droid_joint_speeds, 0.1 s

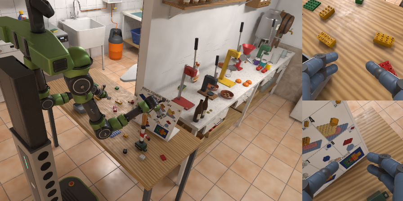R joints 20 12 104 38 -76 94, 646 -365 255, 51 -23 -83, -51 -86 -8, 47, tips 0 -32 145, 12 32 146, -12 32 146. L joints -8 -4 98 12 -45 105, 592 198 115, 54 40 -74, 48 -87 -11, 47, tips 0 31 144, 12 -33 146, -12 -33 146. Torso joints 816. Base. Camera -440 -1040 1259, 66 48 -58, 64 -76 12

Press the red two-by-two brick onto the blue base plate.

[0.59, -0.01, -0.35, 0.59, 0.20, 0.58, 0.78, 0.000, -0.140, 0.051, 0.000, 0.106, 0.030, 0.000, 0.106, 0.030, 0.00, 0.00, 0.00, 0.00, 0.00, 0.00, 0.60, 0.000, 0.000, 0.000, 0.000, 0.000, 0.000, 0.000, 0.000, 0.000, 0.000, 0.000, 0.000, 0.00]
